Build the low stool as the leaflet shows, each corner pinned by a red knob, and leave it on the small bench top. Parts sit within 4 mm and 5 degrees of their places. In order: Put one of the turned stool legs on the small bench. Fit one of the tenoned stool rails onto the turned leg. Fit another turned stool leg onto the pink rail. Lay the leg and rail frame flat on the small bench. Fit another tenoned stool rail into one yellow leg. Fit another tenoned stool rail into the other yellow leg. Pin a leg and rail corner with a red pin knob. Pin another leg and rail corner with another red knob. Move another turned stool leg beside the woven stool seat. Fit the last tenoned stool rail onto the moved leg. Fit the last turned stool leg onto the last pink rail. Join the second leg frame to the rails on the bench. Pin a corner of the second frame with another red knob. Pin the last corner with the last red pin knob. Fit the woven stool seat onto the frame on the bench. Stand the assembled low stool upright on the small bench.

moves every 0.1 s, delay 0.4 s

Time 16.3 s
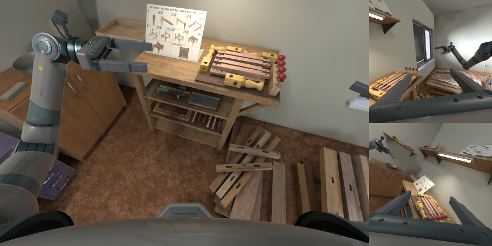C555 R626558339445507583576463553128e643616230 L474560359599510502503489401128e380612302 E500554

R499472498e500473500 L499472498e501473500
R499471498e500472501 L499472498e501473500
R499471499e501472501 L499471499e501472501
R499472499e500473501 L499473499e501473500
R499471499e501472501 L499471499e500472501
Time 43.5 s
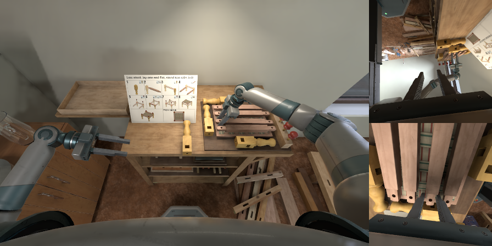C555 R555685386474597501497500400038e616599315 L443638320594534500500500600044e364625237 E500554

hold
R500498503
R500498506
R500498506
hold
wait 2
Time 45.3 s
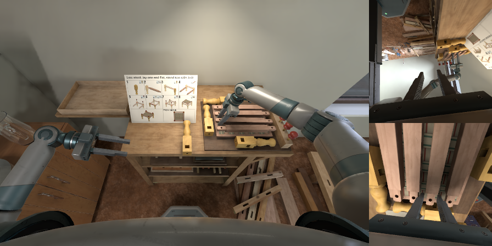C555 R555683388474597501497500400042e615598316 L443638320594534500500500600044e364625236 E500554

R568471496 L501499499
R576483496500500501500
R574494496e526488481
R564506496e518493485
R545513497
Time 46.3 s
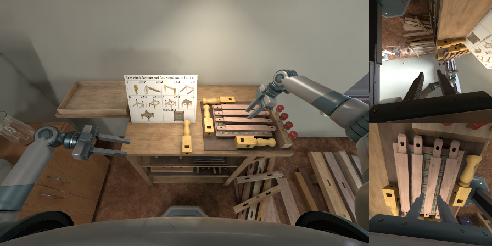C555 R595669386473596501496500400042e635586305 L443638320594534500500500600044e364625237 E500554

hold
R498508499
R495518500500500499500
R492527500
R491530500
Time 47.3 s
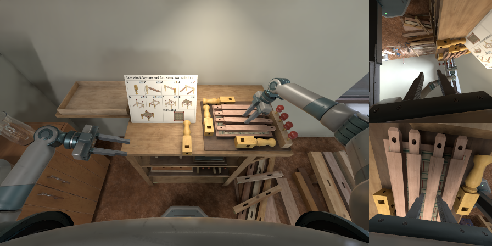C555 R593681386474597500497499400042e630592307 L443638320594534500500500600044e364625237 E500554

R500500499501500500460
R500499499501500500460
R500499499500500500465
hold
hold
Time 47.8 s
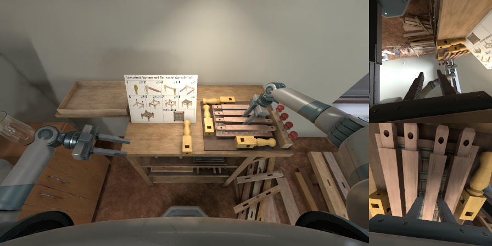C555 R592685387474597501497500400035e629594307 L443638320594534500500500600044e364625237 E500554

hold
R500486499
R499472499501500500500
R495453499506497500500
R489443496513493500500e529476483
R480445494521488500500e534478473
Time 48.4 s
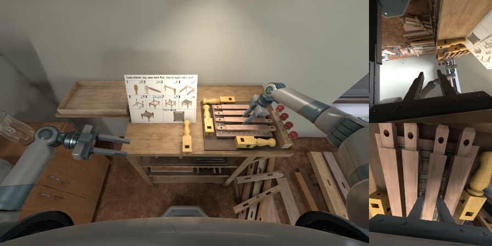C555 R592685386474597501497500400035e629594307 L443638320594534500500500600044e364625237 E500554

R473453493528483501500e534484467
R468462491532481501500
R466465491534480500500
R465467490535479499500
R465468489535479498500
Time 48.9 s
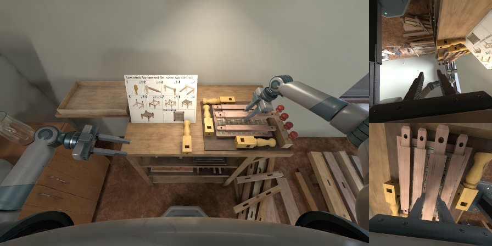C555 R587667386475596515505516402035e641586298 L443638320594534500500500600044e364625236 E500554

R465471487534478496500
R464474486533478494500
R461478486533478491500
R457480487533479489500
R451481489533481486500
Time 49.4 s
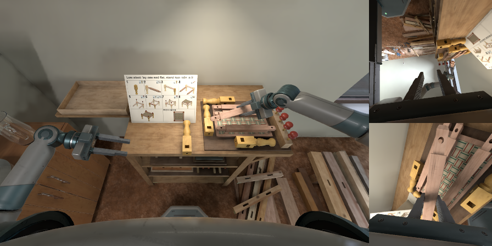C555 R574653383467580550533560427035e650585283 L443638320594534500500500600044e364625237 E500554

R444481490533484484500
R437480489533488482500
R432477488534492480500
R428476484533496478500
R427475479531500475500
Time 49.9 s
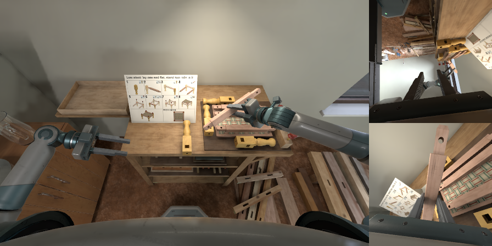C555 R556645378459557572560576474035e648595278 L443638320594534500500500600044e364625237 E500554

R430477470527504473500
R435479460523508470500
R444484449516512468500
R454491442510514467500
R467501445504513471500
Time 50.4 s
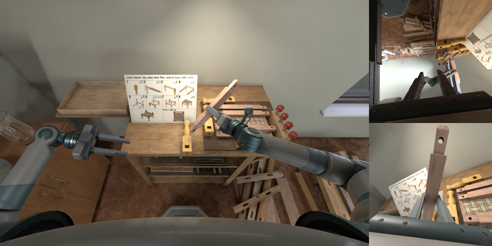C555 R527637372467532589583554512035e625622283 L443638320594534500500500600044e364625237 E500554

R478511453500510476500
R489516470499507485500
R496517484499503492500
R500512494
hold
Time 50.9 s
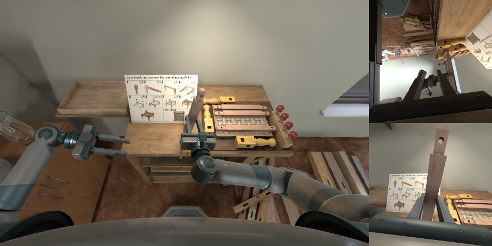C555 R507633352494524597599510504035e590642283 L443638320594534500500500600044e365625237 E500554

hold
hold
hold
R501499499
R502503500
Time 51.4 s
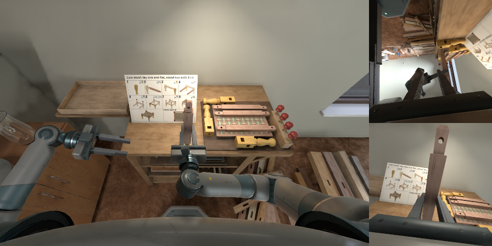C555 R504639346500525597600500499035e586645280 L443638321594534500500500600044e364625237 E500554

R503509500499501500500
R503516500
R502521499
R501523499
R501524499e504500497
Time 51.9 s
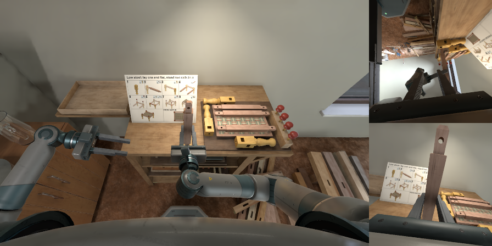C555 R504639347500525597600500500035e586645280 L443638321594534500500500600044e364625237 E500554

R500523499
R501520500
R501515500
R501508499
hold
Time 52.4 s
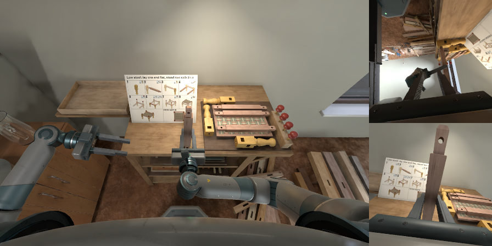C555 R505650347501526597600500499035e587645278 L443638321594534500500500600044e364625237 E500554

hold
hold
R501499499500500500518
hold
hold
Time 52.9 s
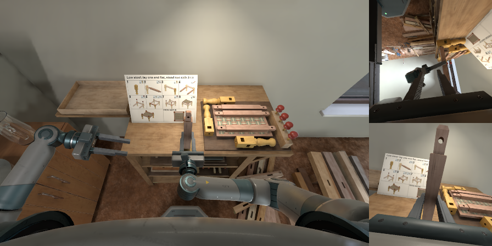C555 R505654347501526597600500499035e588646277 L443638321594534500500500600044e364625237 E500554

hold
R501499497
R501496486
R503495473499500501510
R512504460495499506500
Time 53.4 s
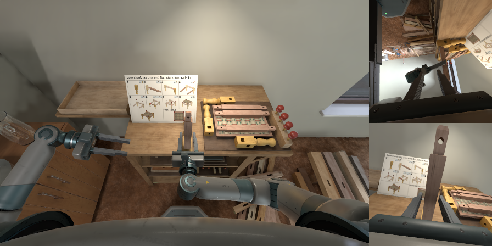C555 R505654347501526596600500499053e588646277 L443638321594534500500500600044e364625237 E500554

R525518455491499512500
R540537462484498518500e559488468
R551551474479498523500e576474474
R556557491474500526500e582462485
R556553505472503527500e576455496
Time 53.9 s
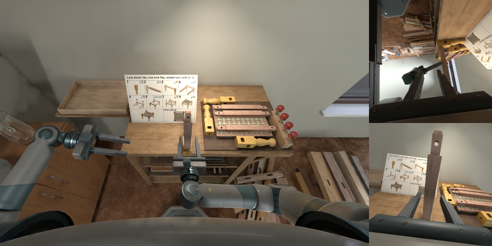C555 R509657334498533594600508500063e593647269 L443638321594534500500500600044e365625237 E500554

R550534527472509526500e558456514
R543512547473515524500e539461531
R535490562475519521500
R529477569477521518500
R526470570478522515500
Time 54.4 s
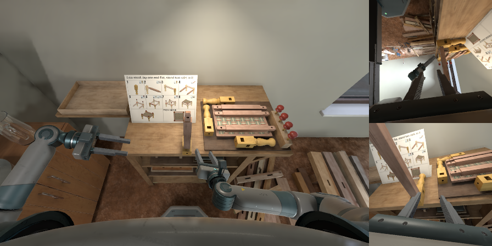C555 R528677334484559580591539489063e622633264 L443638321594534500500500600044e364625238 E500554

R525468570478523514500
R525470570476524514500
R525474569474525514500
R522481566472526513500
R519488562471526513500
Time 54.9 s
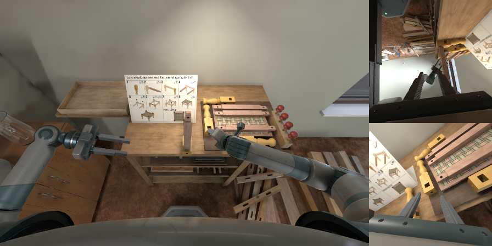C555 R542669362487578561570551449063e627620283 L443638321594534500500500600044e364625237 E500554

R513497555471526511500
R509503550473525510500
R506507543475524508500
R504510538478522507500
R502511531481519505500
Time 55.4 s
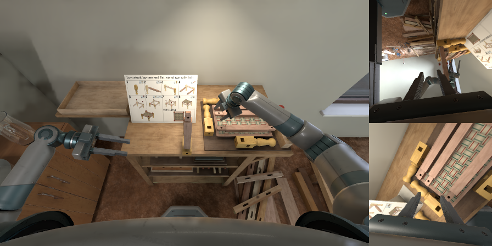C555 R551663390488595530535532412063e615610307 L443638320594534500500500600044e364625237 E500554

R501509523486515504500
R501507514491510502500
hold
hold
hold
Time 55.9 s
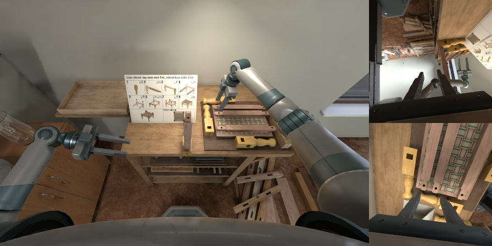C555 R553666406483598502504503400063e595602325 L443638320594534500500500600044e364625236 E500554

hold
hold
hold
hold
B503498500
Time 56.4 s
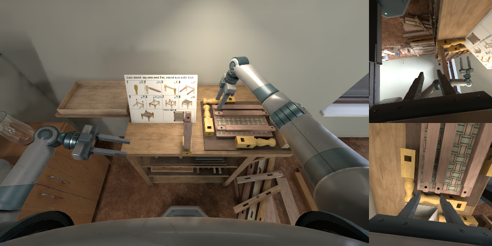C555 R553667408482598500499499400063e591600327 L443638320594534500500500600044e364625236 E500554

B512492500
B524483500
B534475500
B540472499
B539472499
B532477500
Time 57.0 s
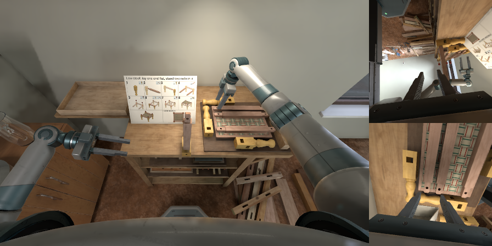C554 R554666409483599500499500400063e593600330 L444638321594534500500500600044e366625239 E500554

B521485500
hold
hold
hold
hold
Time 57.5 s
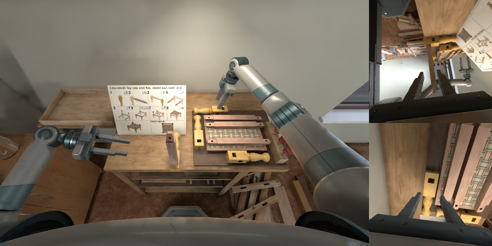C555 R552668406482598499499499400063e590600324 L442638319594535500500500600044e362624233 E500554

hold
hold
hold
hold
hold
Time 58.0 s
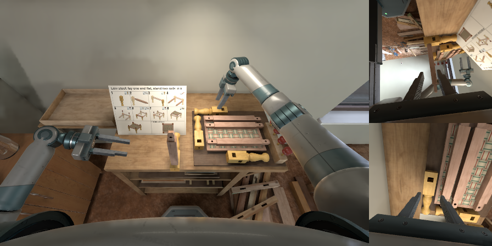C555 R553667408482598500499500400063e592600328 L443638320594534500500500600044e365625237 E500554

hold
hold
hold
hold
R502508500
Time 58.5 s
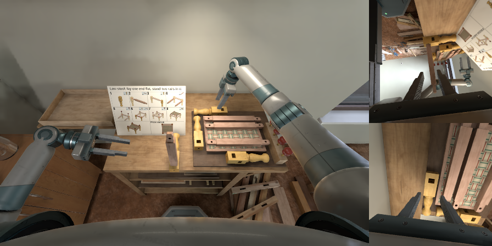C555 R553667408482598500499500400063e592600327 L443638320594534500500500600044e364625237 E500554

R502516501
R502520501
R500517501
R500510500
hold
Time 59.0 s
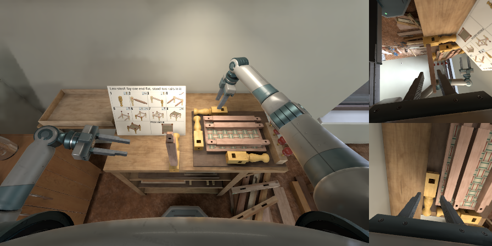C555 R553671409482598500499499400063e591601327 L443638320594534500500500600044e364625237 E500554

hold
hold
L514502498
L528506498
L549514499500501500500
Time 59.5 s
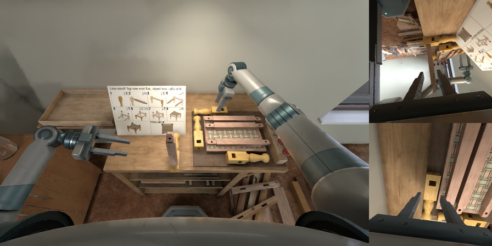C555 R553674409482598500499500400063e589601327 L443638320594534500500500600044e364625236 E500554

L563521501
L570523503
L567520504
L552515503
L535510500
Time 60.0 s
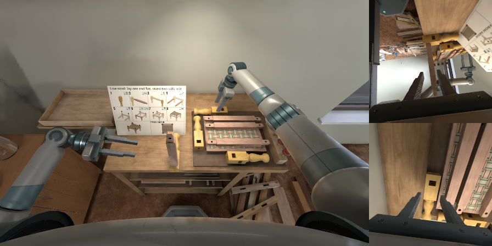C555 R553674409482598500499500400063e589601327 L456642320594534499501500600044e370630239 E500554

L518505499
hold
hold
hold
R499506499 L510503499
